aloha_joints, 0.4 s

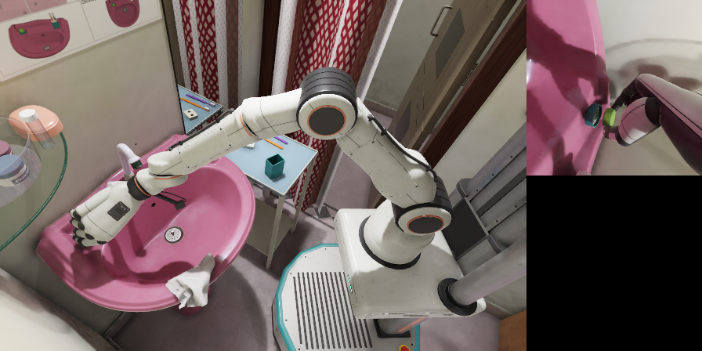R joints 10 43 88 -63 -36 -5, 887 -44 866, 77 -27 -58, 33 94 1, 24, tips 21 36 176, 22 97 178, 9 64 89, -14 60 79, -31 59 72. Torso joints 460. Base. Camera 478 379 1572, -8 -65 -75, -100 4 7
[0.176, 0.758, 1.542, -1.104, -0.631, -0.079, 0.17, 0.021, 0.036, 0.176, 0.022, 0.097, 0.178, 0.009, 0.064, 0.089, -0.014, 0.060, 0.079, -0.031, 0.059, 0.072, 0.460, 0.000, 0.000, 0.000]

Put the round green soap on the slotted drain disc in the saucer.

[0.179, 0.760, 1.541, -1.104, -0.634, -0.080, 0.06, 0.022, 0.045, 0.175, 0.023, 0.087, 0.176, 0.009, 0.064, 0.089, -0.015, 0.061, 0.079, -0.031, 0.059, 0.072, 0.460, 0.000, 0.000, 0.000]
